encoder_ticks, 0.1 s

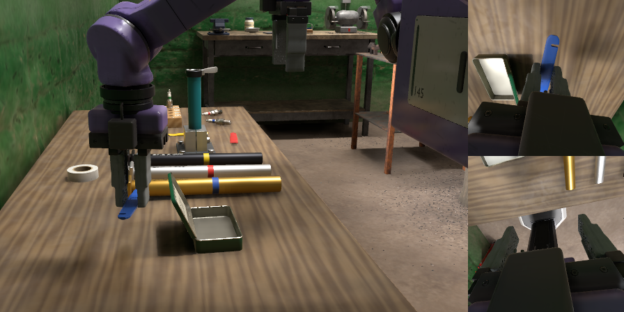R joints 170 26 44 122 -3 -84 78, 344 -103 260, 0 0 -100, 0 -100 0, 94. L joints 129 -13 14 68 16 -70 121, 594 68 97, 1 0 -100, 99 -17 1, 19. Torso joints 657. Base. Camera 542 758 353, -12 -95 -28, -99 13 0
3977,2348,2546,3439,2009,1089,2935,94,3515,1899,2208,2818,2228,1249,3419,19,657,0,0,2048

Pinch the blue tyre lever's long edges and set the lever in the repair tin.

3978,2349,2546,3439,2009,1089,2935,94,3619,1891,2271,2920,2226,1246,3526,0,657,0,0,2048
